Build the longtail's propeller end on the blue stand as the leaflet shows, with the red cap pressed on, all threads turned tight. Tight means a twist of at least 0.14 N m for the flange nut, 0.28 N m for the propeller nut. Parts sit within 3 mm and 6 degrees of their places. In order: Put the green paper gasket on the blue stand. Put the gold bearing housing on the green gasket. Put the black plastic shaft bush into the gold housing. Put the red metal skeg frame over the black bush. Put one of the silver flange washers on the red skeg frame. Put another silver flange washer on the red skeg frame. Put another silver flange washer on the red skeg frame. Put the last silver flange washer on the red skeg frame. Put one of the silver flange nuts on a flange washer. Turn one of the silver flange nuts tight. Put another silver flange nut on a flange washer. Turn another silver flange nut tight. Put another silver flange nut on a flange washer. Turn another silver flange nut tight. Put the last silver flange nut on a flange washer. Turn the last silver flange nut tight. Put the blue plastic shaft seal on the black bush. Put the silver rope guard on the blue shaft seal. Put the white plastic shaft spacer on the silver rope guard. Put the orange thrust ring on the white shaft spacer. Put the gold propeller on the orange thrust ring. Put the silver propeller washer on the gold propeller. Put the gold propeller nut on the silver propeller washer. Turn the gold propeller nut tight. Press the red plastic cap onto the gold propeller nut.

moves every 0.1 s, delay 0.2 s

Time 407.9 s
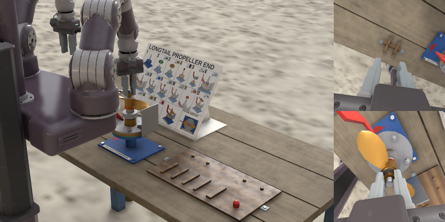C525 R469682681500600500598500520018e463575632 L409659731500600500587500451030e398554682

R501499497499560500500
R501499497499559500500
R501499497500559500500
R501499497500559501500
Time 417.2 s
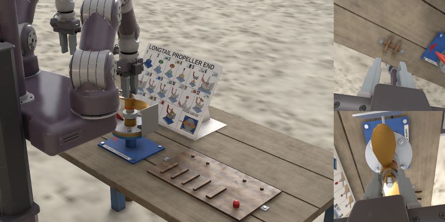C525 R470683680499600500452499412030e463576631 L409659731500600500587500451030e398554682

R500499500501441500500
R500499500500441500500
R501499499500440500500
R500499499500440500500e500498504 Le500502501
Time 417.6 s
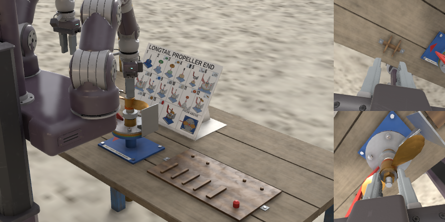C525 R470683681500600500546500411030e463576631 L409659731500600500587500451030e398554682

R500499499501441500500
R499500499501441500500
R499499499501441499500
R499499499501441499500
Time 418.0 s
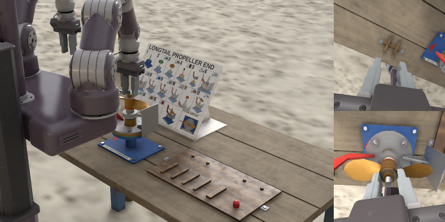C525 R470683681499600500595501468030e464576632 L409659731500600500587500451030e398554681

R499499499501441500500
R500499499500441500500
R500499499500441499500
R499499498501440499500
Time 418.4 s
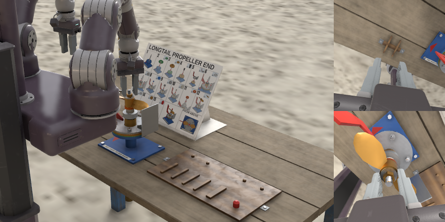C525 R469683681499600499579501561030e463576632 L409659731500600500587500451030e398554681

R499499498501441500500
R499499497500441500500
R499499497501441500500
R499499498501441500500
